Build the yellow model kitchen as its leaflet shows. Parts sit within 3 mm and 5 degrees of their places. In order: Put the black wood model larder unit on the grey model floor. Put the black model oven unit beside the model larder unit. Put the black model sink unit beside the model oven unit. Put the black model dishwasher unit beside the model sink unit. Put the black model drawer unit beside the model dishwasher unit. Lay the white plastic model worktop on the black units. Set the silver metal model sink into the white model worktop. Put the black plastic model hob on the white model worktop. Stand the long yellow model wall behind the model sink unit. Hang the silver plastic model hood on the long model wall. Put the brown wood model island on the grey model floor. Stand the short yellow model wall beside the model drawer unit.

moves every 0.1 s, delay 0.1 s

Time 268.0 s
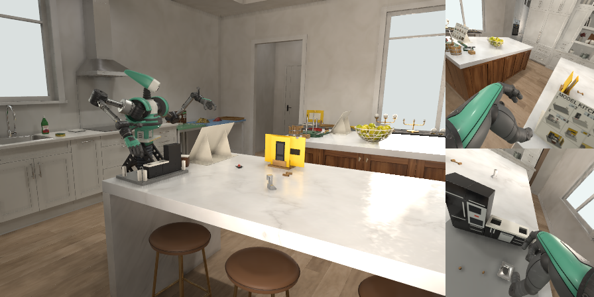C512 R374610702514598514568500427034t515513609i516581610m506543574r490540566l478539560e291530761 L470551925521566427404500473064t515493624i524414625m506414625r490460566l478460559e379575985

R501501499500480500500
R502500499500480500500
R502500499500480500500
R502500499500480500500
R501500498501480501500
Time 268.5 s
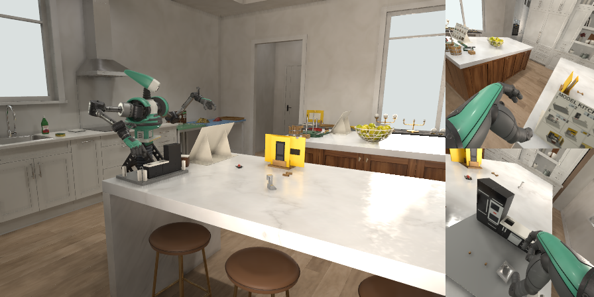C512 R375610701509598518590500456034t515513609i516581610m506543574r490540566l478539560e291543758 L470551925521566427404500473064t515493624i524414625m506414625r490460566l478460559e379575985

R501500498501480501500
R502500499500480500500
R502500499500480500500
R502500499500481500500
R502500499500481500500
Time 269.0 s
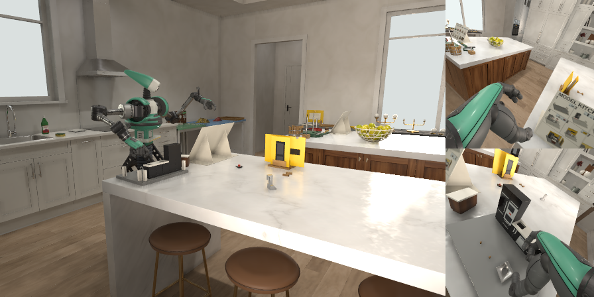C512 R376610701501598521600500493034t515513609i516581610m506543574r490540566l478539560e298549752 L470551925521566428404500473064t515493624i524414625m506414625r490460566l478460559e379575985

R502500499500480500500
R502499499501480501500
R502499499501480501500
R502500499500481500500
R502501499500481500500
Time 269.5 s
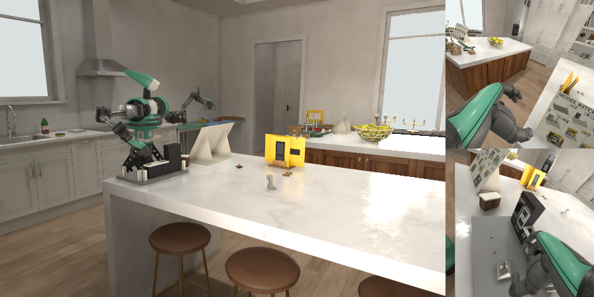C512 R376610700494598521596500527034t515513609i516581610m506543574r490540566l478539560e309550746 L470551925521566428404500473064t515493624i524414625m506414625r490460566l478460559e379575985

R502500499500480501500
R502501499500480501500
R502504499500481501500
R502511499501483501500
R502516499500485500500
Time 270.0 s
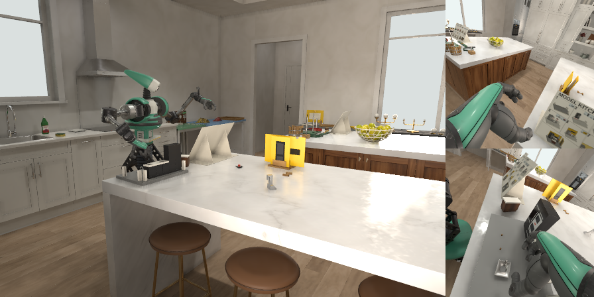C512 R377611699487597518583500555034t515513609i516581610m506543574r490540566l478539560e321550741 L470551925521566428404500473064t515493624i524414625m506414625r490460566l478460559e379575985

R501521500500488500500
R500522499500491501500
R500515499
hold
hold
